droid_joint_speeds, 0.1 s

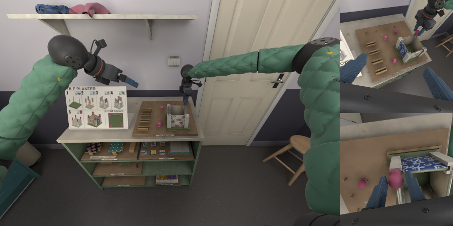R joints 111 43 -121 96 -76 72 140, 833 -262 171, 0 0 -100, -100 6 0, 35. L joints 64 39 -38 130 -112 88 30, 676 76 411, 53 -53 -66, -69 -72 2, 110. Torso joints 699. Base. Camera 150 -17 622, 78 -15 -61, -19 -98 0

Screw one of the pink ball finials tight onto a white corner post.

[-0.09, 0.03, 0.12, 0.00, -0.07, 0.07, -1.92, 0.68, -0.02, 0.01, 0.00, 0.01, -0.01, -0.01, 0.00, 0.00, 0.010, 0.000, 0.000, 0.00]
